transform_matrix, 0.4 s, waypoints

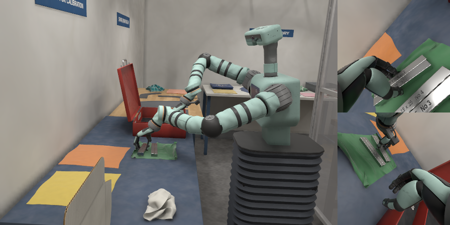R 487 -56 99, -8 -2 -100, 96 27 -8, 24, tips 13 21 104, 18 58 105, 3 58 105. L 645 117 17, 0 0 -100, -100 -6 1, 23, tips 8 -20 105, 20 -55 106, 2 -57 106. Base. Camera 457 1514 528, 5 -97 -23, -100 -6 4
right matrix: -0.267 0.961 -0.079 0.487 0.964 0.266 -0.018 -0.056 0.004 -0.081 -0.997 0.099; gripper: 0.024; thumb: 0.013 0.021 0.104; index: 0.018 0.058 0.105; middle: 0.003 0.058 0.105
left matrix: 0.064 -0.998 -0.005 0.645 -0.998 -0.064 -0.002 0.117 0.002 0.005 -1.000 0.017; gripper: 0.023; thumb: 0.008 -0.020 0.105; index: 0.020 -0.055 0.106; middle: 0.002 -0.057 0.106
base: 0.000 0.000 0.000

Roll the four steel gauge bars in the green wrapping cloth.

right matrix: -0.268 0.961 -0.073 0.487 0.963 0.268 -0.020 -0.056 0.001 -0.076 -0.997 0.099; index: 0.018 0.057 0.105; middle: 0.004 0.057 0.105
left matrix: 0.055 -0.998 -0.003 0.644 -0.998 -0.055 -0.001 0.117 0.001 0.003 -1.000 0.023; gripper: 0.008; thumb: 0.017 -0.061 0.086; index: 0.016 -0.031 0.095; middle: 0.004 -0.040 0.099
